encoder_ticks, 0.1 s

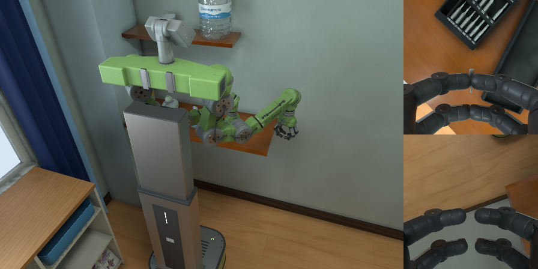R joints 45 -16 77 57 105 164 -10, 369 -486 1079, 0 0 -100, 34 94 0, 8, tips 18 -12 130, 18 12 130, -18 12 131, -18 -11 131. L joints -46 18 30 55 131 121 -34, 472 -159 966, 14 3 -99, 80 -60 10, 0, tips 18 7 130, 18 -7 130, -18 -6 130, -18 5 130. Torso joints 842. Base. Camera -962 -558 2093, 73 31 -61, 36 -93 -4
2560,1868,2928,2694,3248,3917,1938,8,18,-12,130,18,12,130,-18,12,131,-18,-11,131,1529,2253,2391,2669,3541,3428,1663,0,18,7,130,18,-7,130,-18,-6,130,-18,5,130,842,0,0,2048

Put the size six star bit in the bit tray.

2559,1868,2928,2694,3248,3917,1939,7,18,-11,130,18,12,130,-18,12,131,-18,-12,131,1546,2268,2353,2698,3532,3412,1924,0,18,2,128,18,1,126,-18,1,125,-18,-1,126,842,0,0,2048
